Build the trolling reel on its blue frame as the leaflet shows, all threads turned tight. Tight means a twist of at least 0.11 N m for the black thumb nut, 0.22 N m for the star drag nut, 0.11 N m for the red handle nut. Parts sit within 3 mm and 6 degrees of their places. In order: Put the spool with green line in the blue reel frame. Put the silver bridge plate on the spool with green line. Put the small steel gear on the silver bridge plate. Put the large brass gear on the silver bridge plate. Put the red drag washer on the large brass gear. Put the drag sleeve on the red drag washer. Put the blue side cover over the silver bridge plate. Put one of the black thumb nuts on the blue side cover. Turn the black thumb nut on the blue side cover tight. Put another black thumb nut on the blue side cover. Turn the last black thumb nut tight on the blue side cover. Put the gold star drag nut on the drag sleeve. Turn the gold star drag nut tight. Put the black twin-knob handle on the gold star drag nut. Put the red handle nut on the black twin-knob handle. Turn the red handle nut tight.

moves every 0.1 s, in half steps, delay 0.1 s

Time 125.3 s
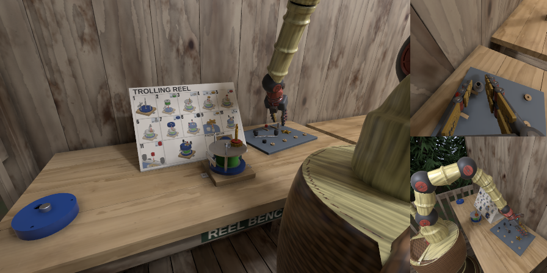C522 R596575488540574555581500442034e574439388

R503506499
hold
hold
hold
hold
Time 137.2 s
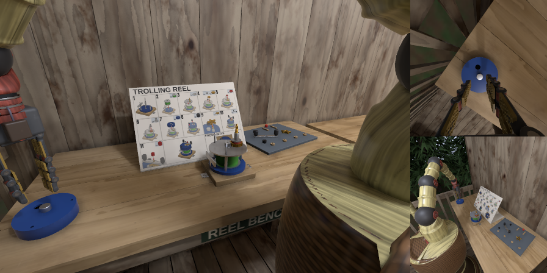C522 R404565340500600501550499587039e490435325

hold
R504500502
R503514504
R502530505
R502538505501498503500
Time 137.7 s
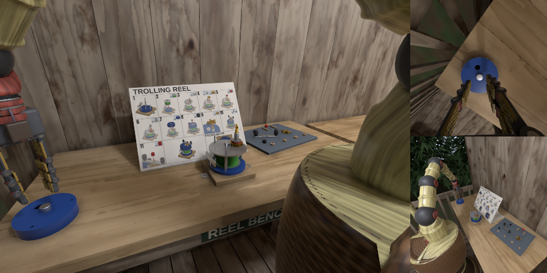C522 R404568341501600500550500587039e489438326

R503536504501498503470
R504528502
R503518499
R503508499
hold
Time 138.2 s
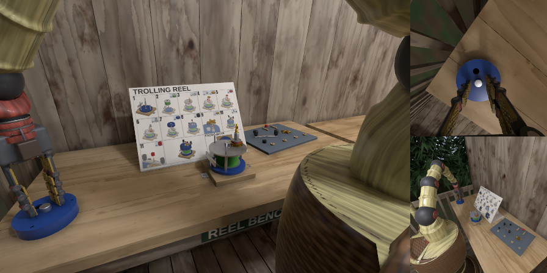C522 R404576341500600500549500587033e486442327

hold
hold
hold
hold
R504474500500506500500
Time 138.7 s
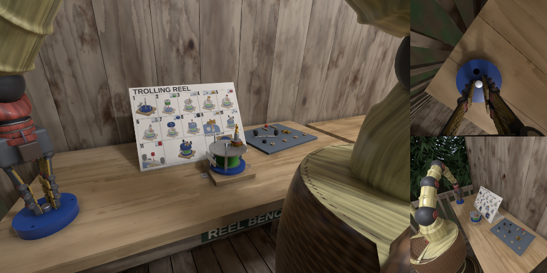C522 R404577341500600500549500587020e486442327

R508448502500516500500
R523424512500532500500
R546416524500548500500
R563420535498556499500
R575432542498560499500
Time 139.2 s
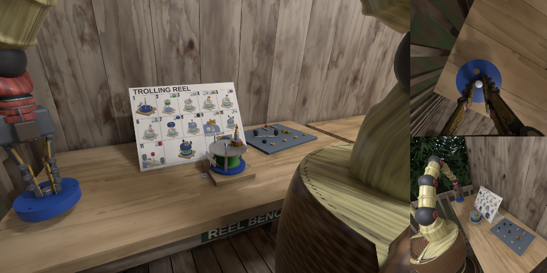C522 R410561345499600500572501570020e497427328

R580444545499560497500
R583448548499560497500
R585452549501560498500
R587456549501560498500
R589460550499560497500
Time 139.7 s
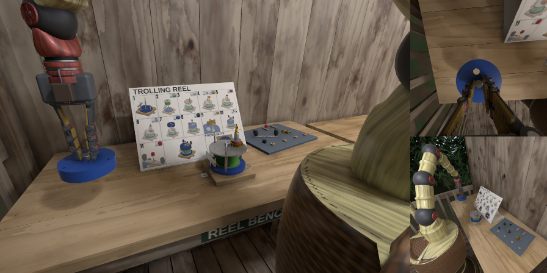C522 R432548357498600500598501520020e515412333

R590462552499560497500
R592464553501560498500
R592466553501560498500
R590468552499560497500
R590468552499560497500
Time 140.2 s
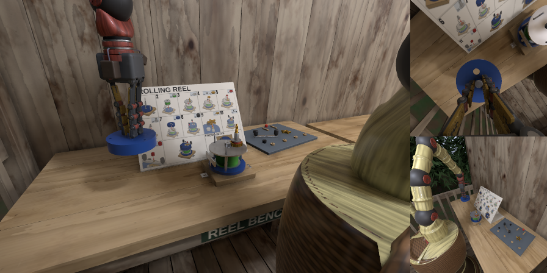C522 R457539371498600500593502464020e533402336

R592470553501560498500
R592472553501560498500
R594474554500560496500
R592476553500558496500
R588478551501556498500
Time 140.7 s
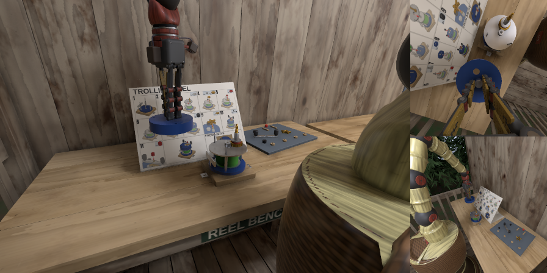C522 R481532385500600500560500420020e548396337

R586482548501554498500
R572486540501544498500
R554492531501534498500
R534498518501522498500
R519500510501512498500
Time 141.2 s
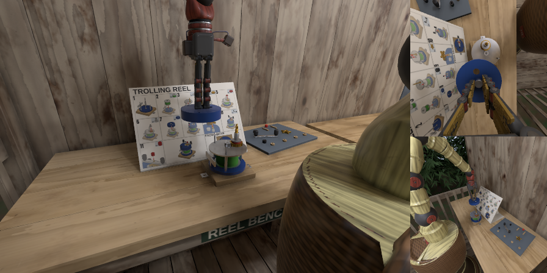C522 R500529395500600500523500403020e557394337

R509500505501506498500
R505498503
hold
R504496500
hold
